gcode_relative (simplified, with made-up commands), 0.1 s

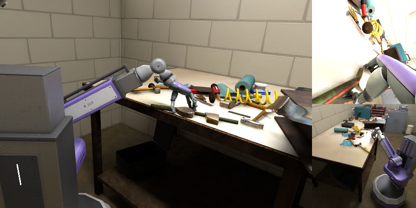R 21 -599 726, -36 -9 -93, 23 -97 0, 75, tips 15 3 122, 21 92 122, 4 92 123, -12 93 120, -28 93 103. Camera -922 -400 1077, 94 -7 -33, -6 -100 5

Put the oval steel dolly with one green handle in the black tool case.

G91 G1 X0.0 Y0.0 Z0.0 A0.0 B0.0 C0.0 S66.7
M100 (middle) 0.0 -1.0 0.0
M100 (ring) 0.0 -1.0 0.0
